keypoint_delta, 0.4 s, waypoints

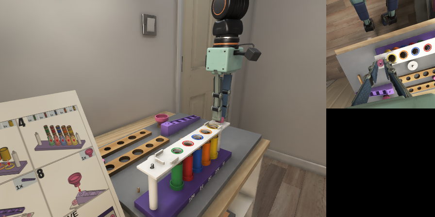R 167 184 510, 0 100 -1, -69 0 -72, 22. Base. Camera 345, 0 32 95, 100 1 0

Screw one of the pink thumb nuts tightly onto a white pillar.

R499500498510500468493500535 B500500500
